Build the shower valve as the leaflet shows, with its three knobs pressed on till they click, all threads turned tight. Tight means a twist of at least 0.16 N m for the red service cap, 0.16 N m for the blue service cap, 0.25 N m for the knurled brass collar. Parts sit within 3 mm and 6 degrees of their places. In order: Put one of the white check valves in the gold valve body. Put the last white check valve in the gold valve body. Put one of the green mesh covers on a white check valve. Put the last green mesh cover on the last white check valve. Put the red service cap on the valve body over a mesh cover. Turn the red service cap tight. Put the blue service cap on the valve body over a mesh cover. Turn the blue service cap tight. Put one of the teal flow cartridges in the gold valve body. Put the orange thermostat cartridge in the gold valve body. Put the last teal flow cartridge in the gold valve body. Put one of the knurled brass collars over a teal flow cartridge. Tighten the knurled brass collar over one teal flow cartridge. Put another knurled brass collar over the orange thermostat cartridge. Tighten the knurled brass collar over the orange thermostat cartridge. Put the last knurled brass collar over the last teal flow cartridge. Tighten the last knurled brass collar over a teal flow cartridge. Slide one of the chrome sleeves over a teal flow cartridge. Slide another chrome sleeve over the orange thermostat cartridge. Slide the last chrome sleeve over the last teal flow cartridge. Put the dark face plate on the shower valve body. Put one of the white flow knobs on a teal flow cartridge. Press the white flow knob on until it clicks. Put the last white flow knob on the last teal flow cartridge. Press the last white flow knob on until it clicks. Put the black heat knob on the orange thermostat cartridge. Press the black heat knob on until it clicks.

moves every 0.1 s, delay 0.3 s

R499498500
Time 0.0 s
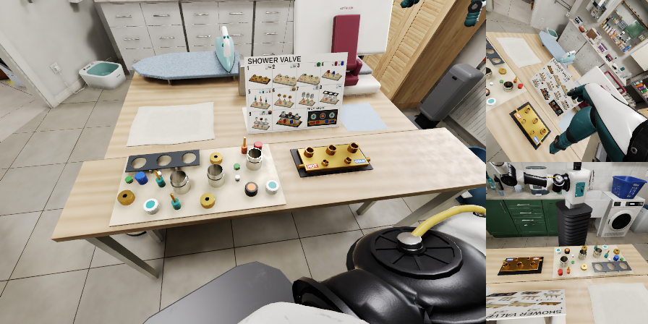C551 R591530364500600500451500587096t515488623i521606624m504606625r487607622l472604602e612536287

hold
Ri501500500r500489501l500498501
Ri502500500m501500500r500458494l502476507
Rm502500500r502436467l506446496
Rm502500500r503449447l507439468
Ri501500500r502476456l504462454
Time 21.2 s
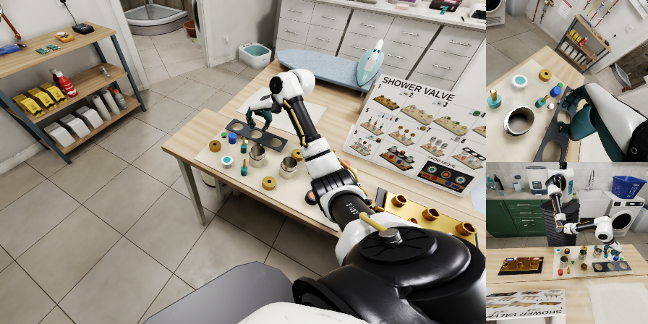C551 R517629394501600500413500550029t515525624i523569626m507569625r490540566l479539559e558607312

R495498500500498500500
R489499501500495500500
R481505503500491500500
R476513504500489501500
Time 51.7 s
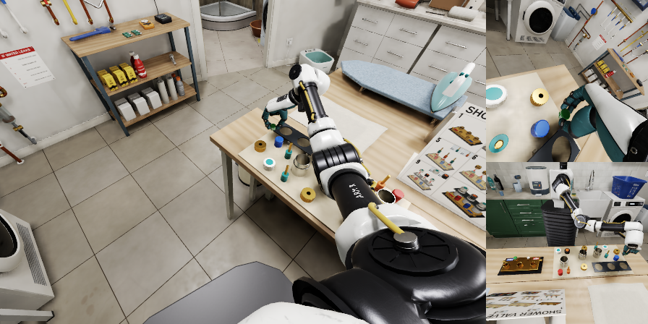C551 R533633404501600500405500531016t515532624i523563626m506563625r490542556l478542551e560597319

R497497488499503500500
hold
hold
hold
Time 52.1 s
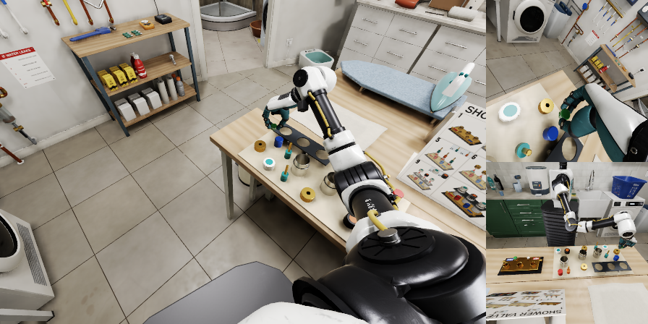C551 R531628394500600500408500540016t515532624i523563626m506563625r490542556l478542551e570602312

hold
hold
hold
Rt501515496i499491497m500494498r500501500
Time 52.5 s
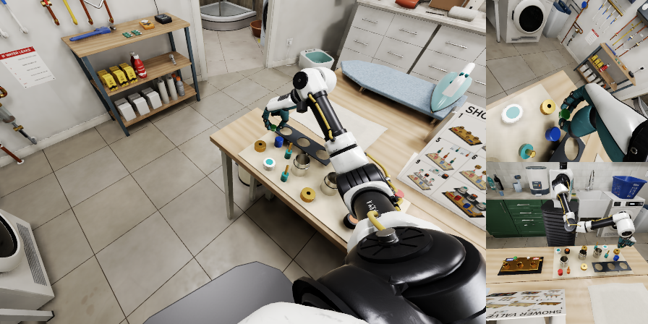C551 R531628394500600500409500541016t515532624i523563626m506563625r490542556l478542551e571602312

hold
R499499499
hold
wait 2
B500500498
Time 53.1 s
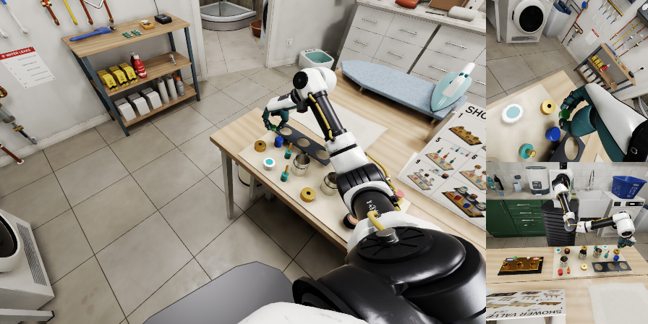C551 R531628394500600500409500541016t514532624i524562625m506563625r490543556l478542551e570602312

B500500492
B500500483
B500500472
B500500462
B500500454
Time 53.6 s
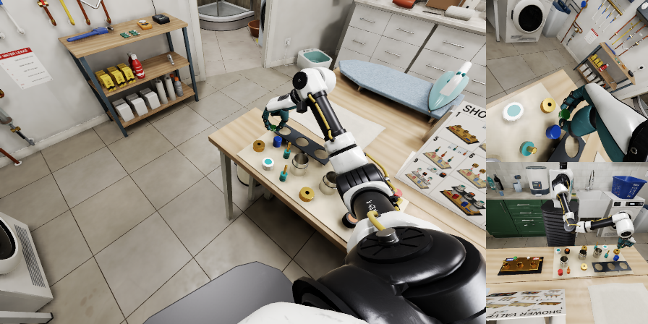C551 R531629394500600500409500541016t514532624i524562625m506563625r490543556l478542551e570602312

B500500446
R500498499 B500500438
B500500431
B500500426
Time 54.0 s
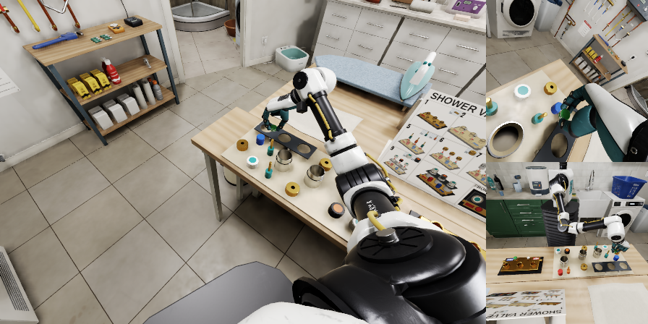C551 R531628394500600500409500541016t514532624i524562625m506563625r490543556l478542551e571602312

B500500421
B500500418
B500500415
Rt503515495 B500500413
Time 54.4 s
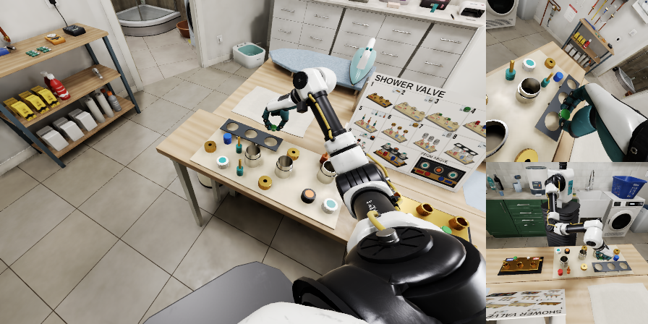C551 R531628394500600500409500541016t514532624i524562625m506563625r490543556l478542551e570602312

B500500412
B500500415
B500500415
B500500418
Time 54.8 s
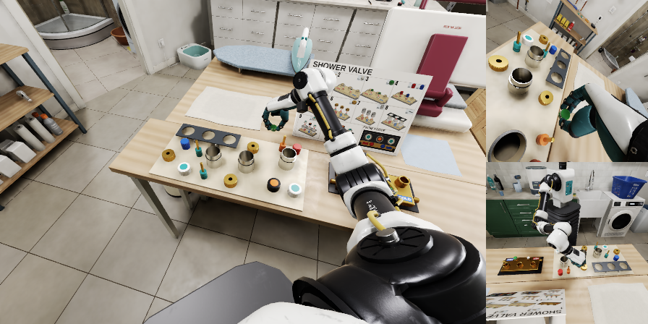C551 R531628394500600500409500541016t515532624i524562625m506563625r490543556l478542551e570602312

B500500423
B500500428
B500500434
B500500442
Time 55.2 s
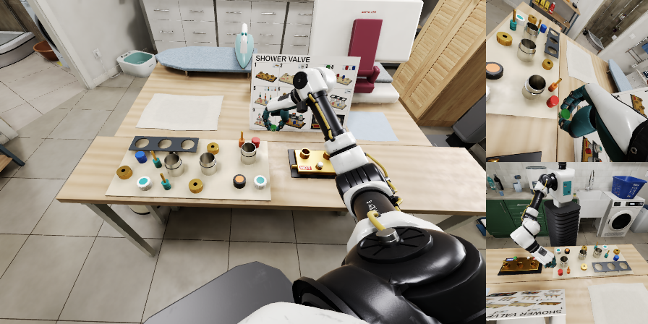C551 R531628394500600500409500541016t515532624i524562625m506563625r490543556l478542551e570602312

B500500449
B500500458
B500500467
B500500477
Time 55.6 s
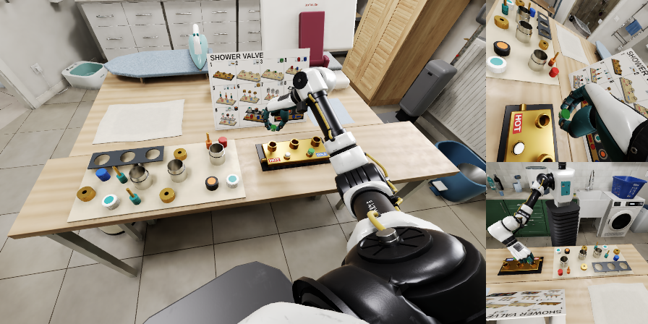C551 R531628394500600500409500541016t515532624i524562625m506563625r490543556l478542551e570602312

B500500487
hold
hold
hold
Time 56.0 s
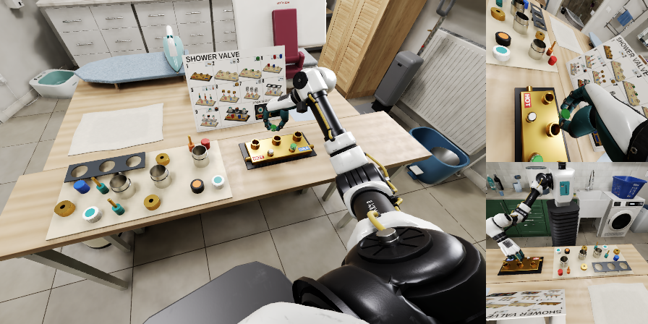C551 R531628394500600500409500541016t515532624i524562625m506563625r490543556l478542551e570602312

hold
R499502492500502500500
R498508484500504500500
R497517473500508500500
R496521468500510500500
